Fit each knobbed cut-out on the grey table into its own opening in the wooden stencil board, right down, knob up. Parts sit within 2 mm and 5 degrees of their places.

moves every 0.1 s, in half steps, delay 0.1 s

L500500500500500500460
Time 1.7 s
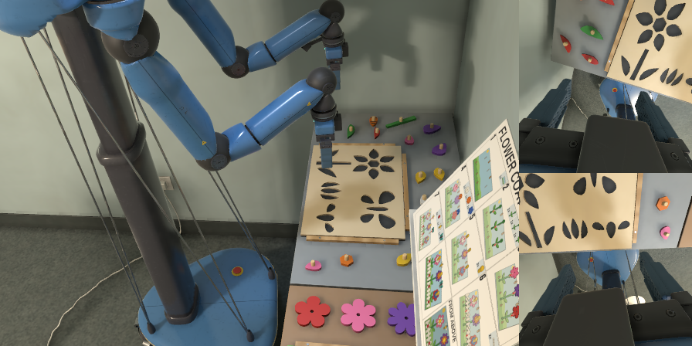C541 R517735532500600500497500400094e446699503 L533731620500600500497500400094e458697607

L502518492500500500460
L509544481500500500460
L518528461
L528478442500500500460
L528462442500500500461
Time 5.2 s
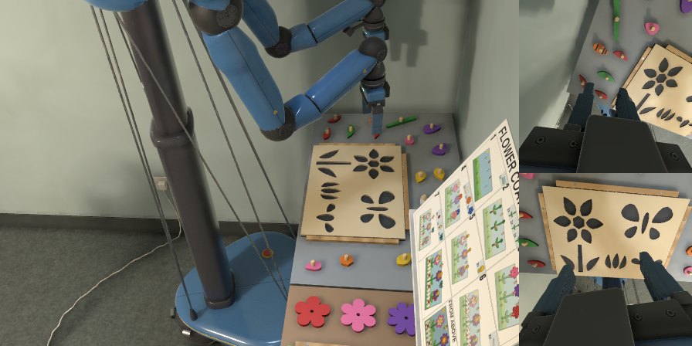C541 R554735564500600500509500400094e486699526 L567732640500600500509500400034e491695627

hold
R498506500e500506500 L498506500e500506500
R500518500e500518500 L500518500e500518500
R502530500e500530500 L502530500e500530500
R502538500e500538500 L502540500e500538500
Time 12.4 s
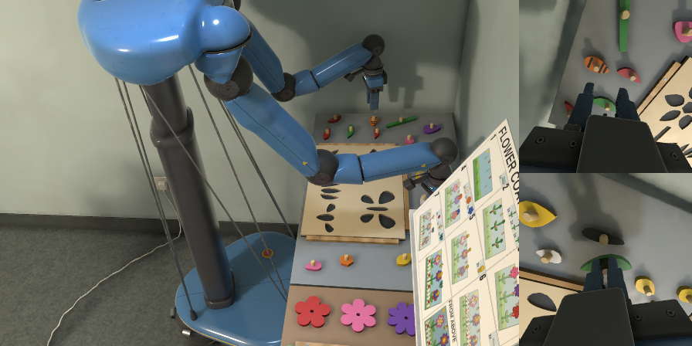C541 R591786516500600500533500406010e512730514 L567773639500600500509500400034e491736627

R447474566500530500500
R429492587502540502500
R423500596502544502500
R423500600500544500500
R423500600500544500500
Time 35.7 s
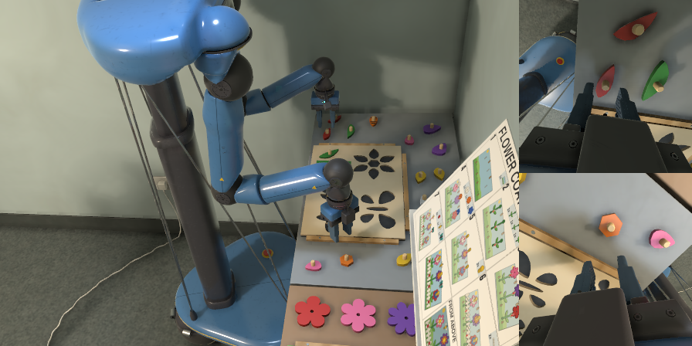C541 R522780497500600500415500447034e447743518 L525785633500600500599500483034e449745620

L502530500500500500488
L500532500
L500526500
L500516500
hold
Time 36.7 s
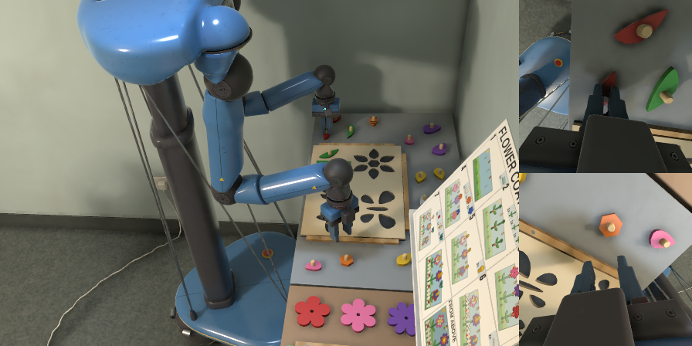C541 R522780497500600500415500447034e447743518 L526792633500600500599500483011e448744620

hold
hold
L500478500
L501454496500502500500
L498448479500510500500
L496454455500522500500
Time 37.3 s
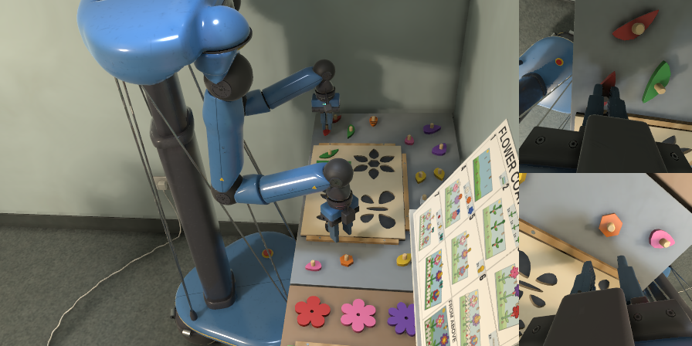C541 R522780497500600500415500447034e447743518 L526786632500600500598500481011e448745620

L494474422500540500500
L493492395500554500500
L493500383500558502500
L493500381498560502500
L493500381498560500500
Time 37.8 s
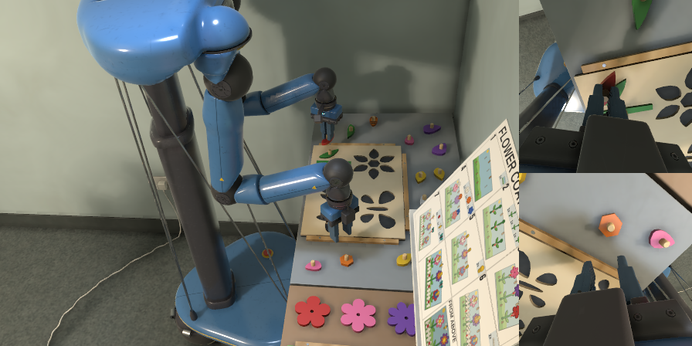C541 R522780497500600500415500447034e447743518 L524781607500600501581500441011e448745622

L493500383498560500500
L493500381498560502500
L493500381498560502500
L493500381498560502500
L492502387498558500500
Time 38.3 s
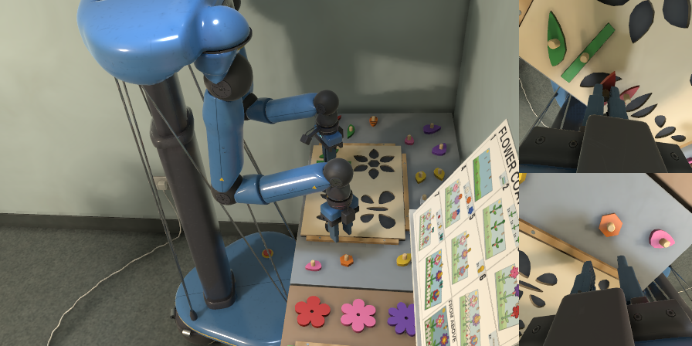C541 R522780497500600500415500447034e447743518 L522781574500600501535500406011e457745618

L494508411498546500500
L497514440498530500500
L500524469498514500500
L499532492
L500522500
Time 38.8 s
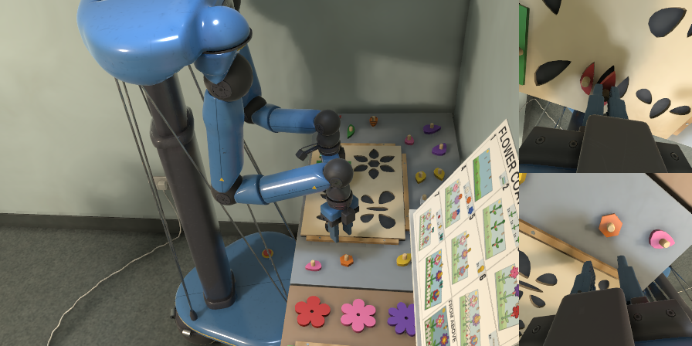C541 R522780497500600500415500447034e447743518 L521785556501600500505500400011e464743610

L500506502500500500500
L500500500
hold
L500500500
L500506502
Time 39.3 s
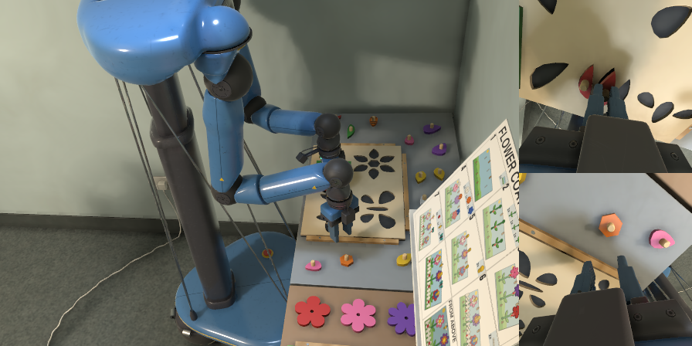C541 R522780497500600500415500447034e447743518 L521787556501600500505500400011e464743611

L498512502
L498512500
L500510498
L500508498
L500508500
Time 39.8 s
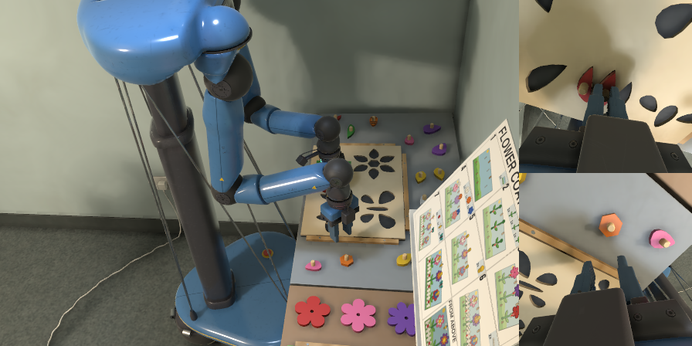C541 R522780497500600500415500447034e447743518 L521790556501600500505500400011e463744611

L500506502
hold
hold
L500500500500500500510
hold
hold
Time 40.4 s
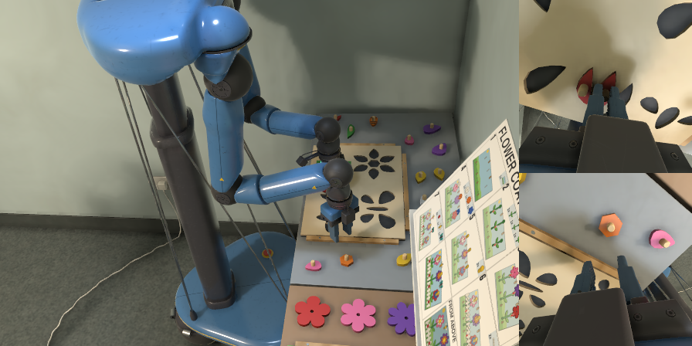C541 R522780497500600500415500447034e447743518 L521791556500600500505500400012e463744611

hold
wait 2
L500478500
L502456502500498500514
L503458519500492500500
L504470543500484500500
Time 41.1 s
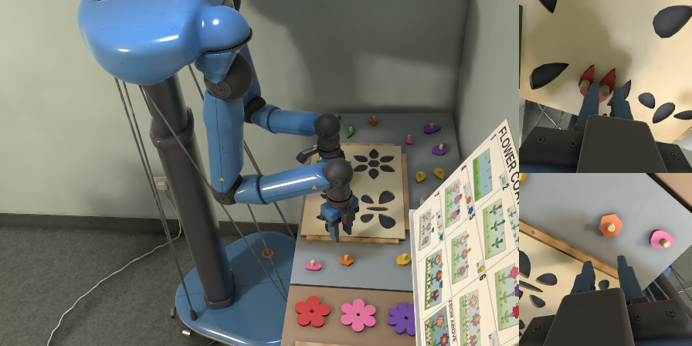C541 R522780497500600500415500447034e447743518 L521786557501600500506500400021e464743611

L511484575500470500500
L516494601500460500500
L517500609502458502500
L516500611502456500500
L516500611502454500500
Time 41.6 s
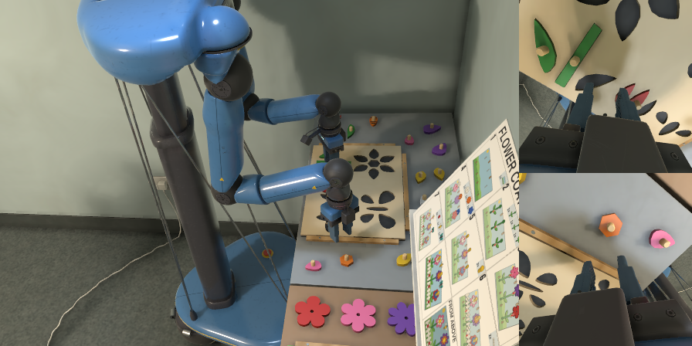C541 R522780497500600500415500447034e447743518 L524782578500600499534499406035e458744618

L516500611502456500500
L516500611502456498500
L516502611502456498500
L518502613502456500500
L518500613502456500500
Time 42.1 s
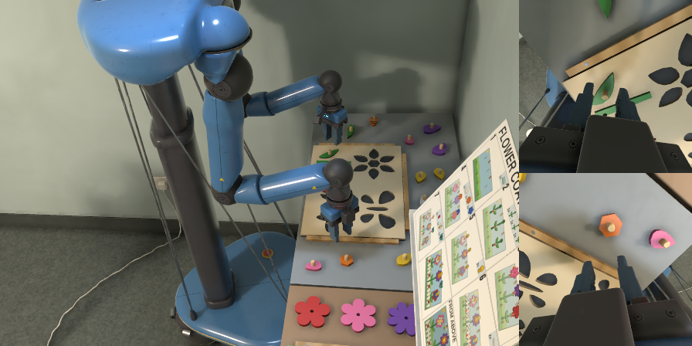C541 R522780497500600500415500447034e447743518 L529782609500600500570499429035e452745621

L518500611502454500500
L518500611502454500500
L516502611502456500500
L517506607502458498500
L513514586502468498500
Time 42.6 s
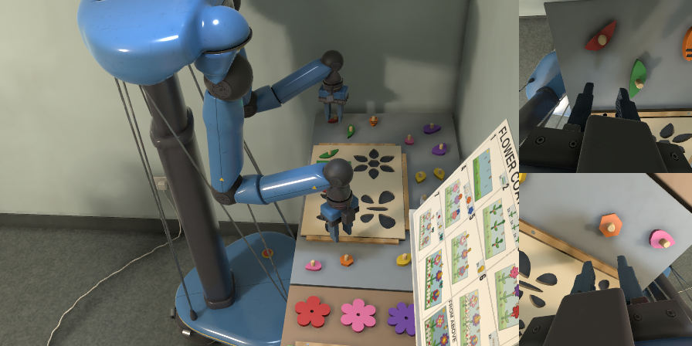C541 R522780497500600500415500447034e447743518 L533782640500600499594500465035e458744622

L508518556502478500500
L505512527502488500500
L502504509
hold
hold
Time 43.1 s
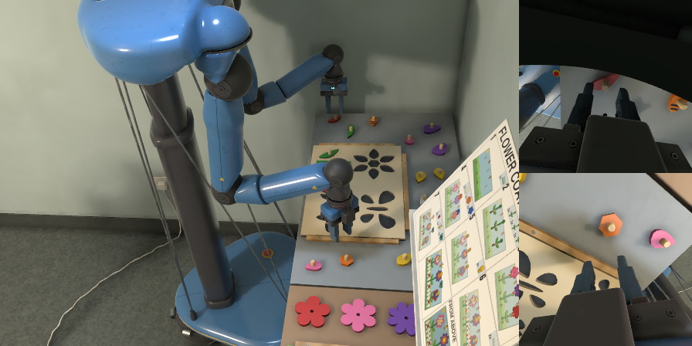C541 R522780497500600500415500447034e447743518 L535785653500600500599500483035e463744625

L502514500500500500495
L502528500500500500487
L500532500
L500528500
L500516500
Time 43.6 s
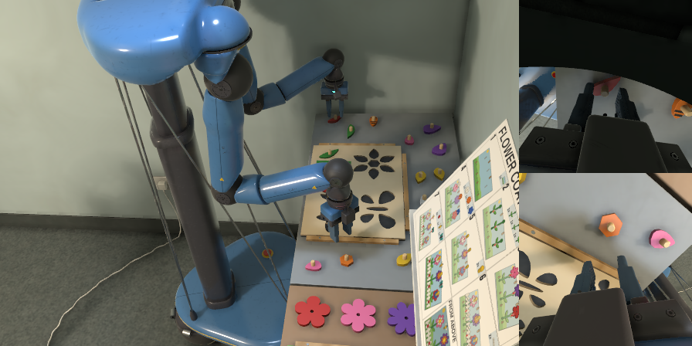C541 R522780497500600500415500447034e447743518 L536790653500600500599500483026e462744624

hold
hold
L500500500500500500478
hold
hold
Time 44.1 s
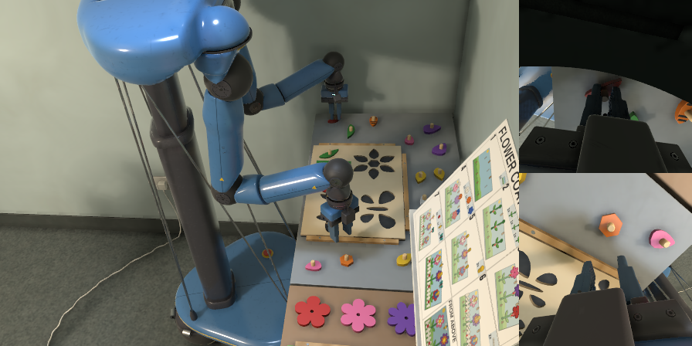C541 R522780497500600500415500447034e447743518 L536792653500600500599500483011e462744624

hold
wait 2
L500478500
L499454496
L496448477500506500500
L492454454500512500500
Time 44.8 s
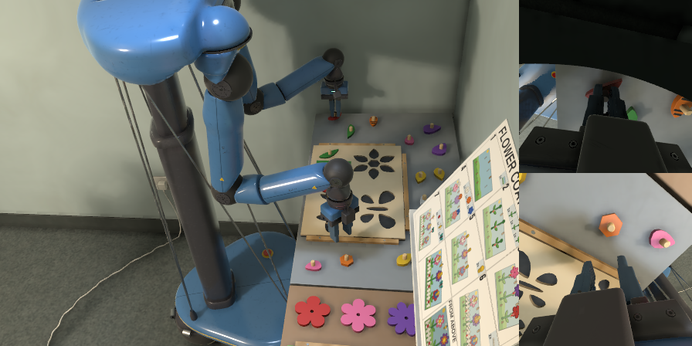C541 R522780497500600500415500447034e447743518 L536787653500600500599500483011e462744624

L486472422500518500500
L481490393500524502500
L479500380498526502500
L481502381498528500500
L481502383498528500500
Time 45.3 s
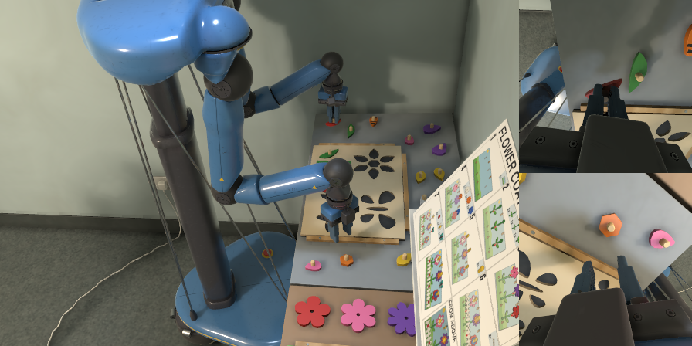C541 R522780497500600500415500447034e447743518 L532781630500600501594500465011e455745621

L479500380498528500500
L480500378498528500500
L482500379498528502500
L481500381498528502500
L481500381498526502500
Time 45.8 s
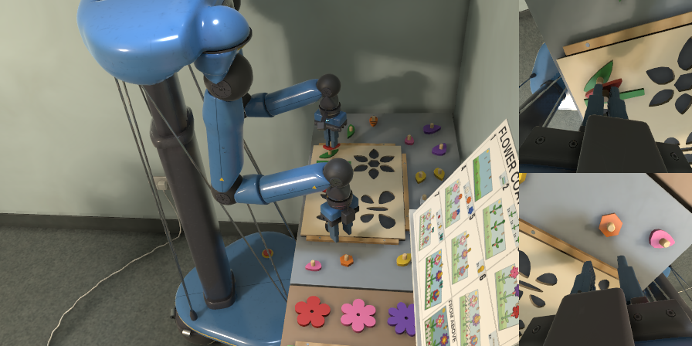C541 R522780497500600500415500447034e447743518 L526781597500600501581500441011e453745621

L482500379498526500500
L482500379498528500500
L482500379498528502500
L481502383498526502500
L486506410498520500500
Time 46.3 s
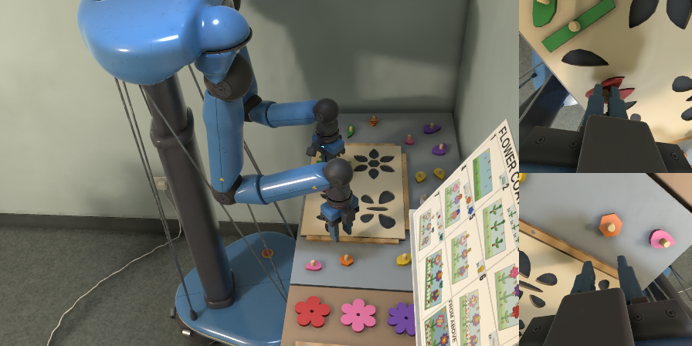C541 R522780497500600500415500447034e447743518 L521781563500600501563501422011e462744613

L491514439498514500500
L496524469498508500500
L499530492
L500520500
L500508500
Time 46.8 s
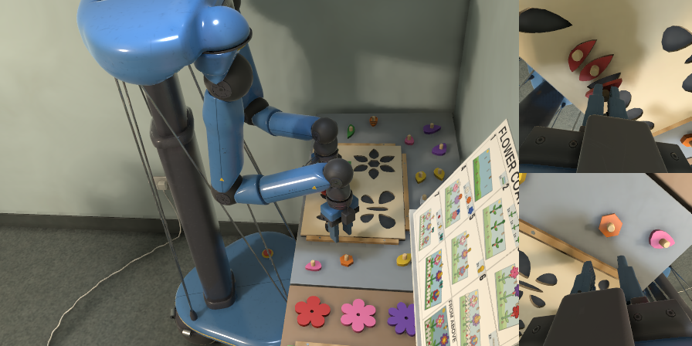C541 R522780497500600500415500447034e447743518 L518786549501600500553500415011e466743607

hold
hold
L500506500
L500512500
L502512500
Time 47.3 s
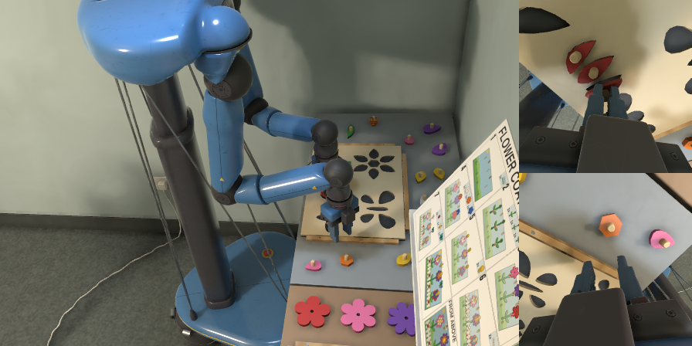C541 R522780497500600500415500447034e447743518 L518788549501600500553500415011e465743607

L500510500
L500510500
L500510500
hold
hold
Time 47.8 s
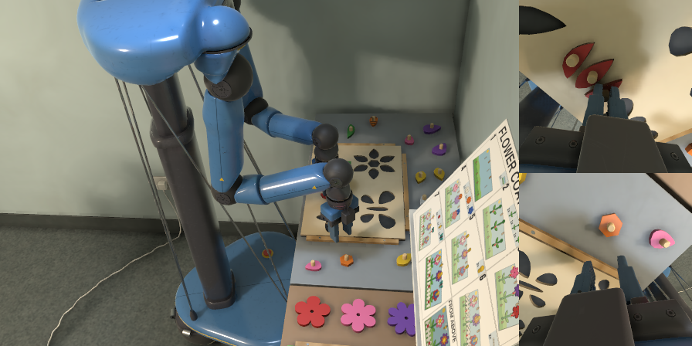C541 R522780497500600500415500447034e447743518 L519791549501600500553500415011e465743608

L500502502500500500510
hold
hold
hold
L500500500
hold
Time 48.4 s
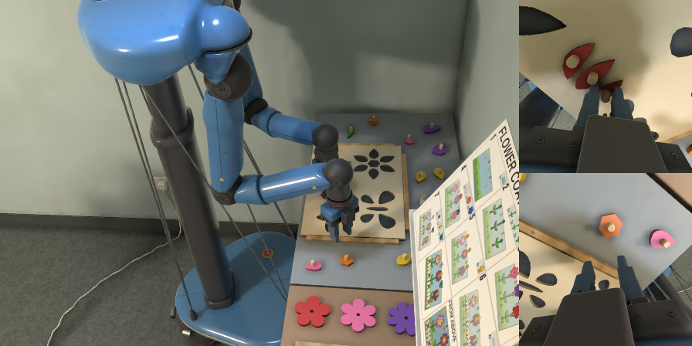C541 R522780497500600500415500447034e447743518 L519791549500600500553500415021e465743608

hold
hold
R504506478500482500500 L500476500
R508514455500466502500 L499456504500500500514
R512522447500460502500 L493458517
R511524453500462500500 L483470536
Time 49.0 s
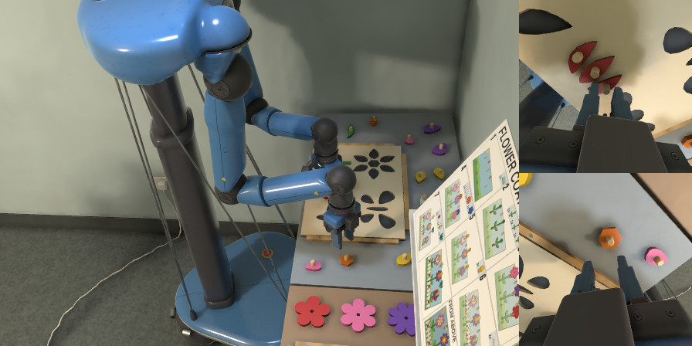C541 R523783491500600500426500433034e450744518 L518785550501600500553500415021e465743607

R505514472500478500500 L470484562
R499502492 L458494584
L454500595
L454500595
L456500594
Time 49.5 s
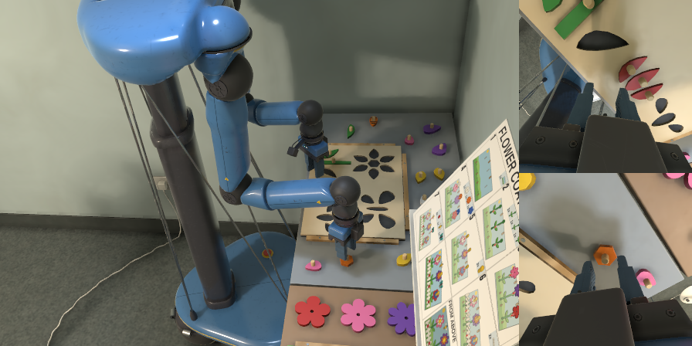C541 R524785486500600500436500423034e453744518 L509782570501600500553499415035e453745621

L457500592
L457500592
L454498593
L454496595
L457494590
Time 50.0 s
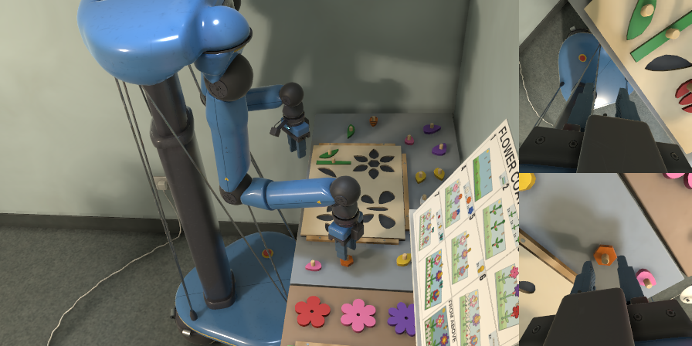C541 R524785486500600500436500423034e453744518 L496781596500600500553499415035e431741635

L467496569
L479498547
L492498523
hold
L500500500
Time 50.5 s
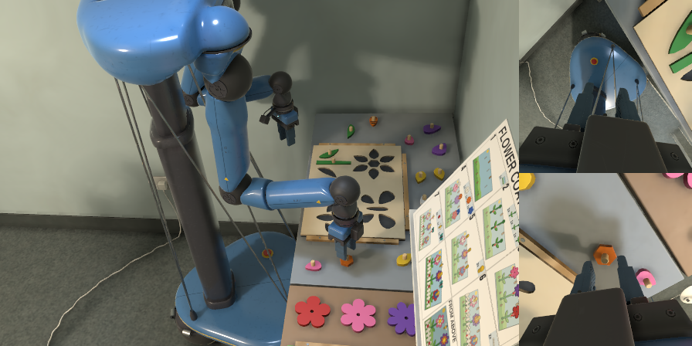C541 R524785486500600500436500424034e453744518 L490780610501600500553500415035e414735632

hold
R500502500500500500495
R500514500
R500526500500500498487
R500530500
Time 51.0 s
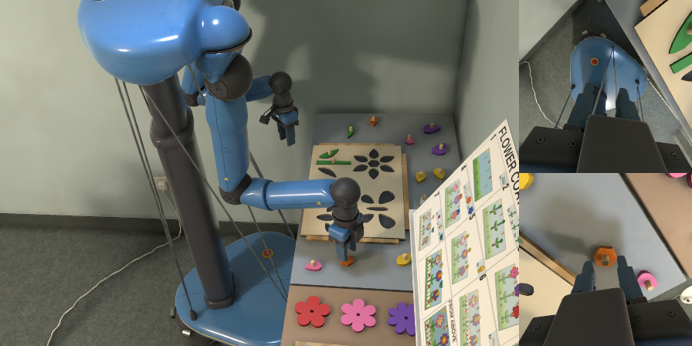C541 R524788486500600500436500424026e453744518 L489780610500600500553500415035e414735633

R500528500
R500516500
hold
hold
R500498500500500500478
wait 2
